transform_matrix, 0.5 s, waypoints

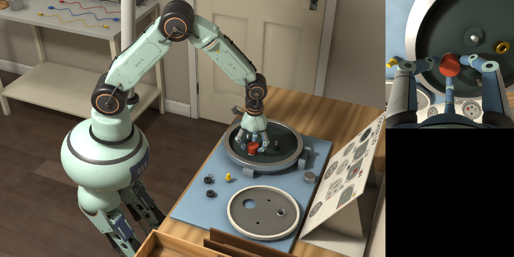R 453 154 917, 0 0 -100, 77 64 0, 47, tips 0 -31 146, 27 16 146, -27 16 146. Base. Camera 844 -1206 2045, -34 73 -60, 92 40 -3
matrix: -0.636 0.771 -0.001 0.453 0.771 0.636 0.002 0.154 0.002 0.001 -1.000 0.917; gripper: 0.047; thumb: 0.000 -0.031 0.146; index: 0.027 0.016 0.146; middle: -0.027 0.016 0.146
base: 0.000 0.000 0.000

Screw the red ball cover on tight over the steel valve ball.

matrix: -0.989 -0.148 -0.003 0.453 -0.148 0.989 0.001 0.154 0.002 0.002 -1.000 0.917; middle: -0.027 0.015 0.146
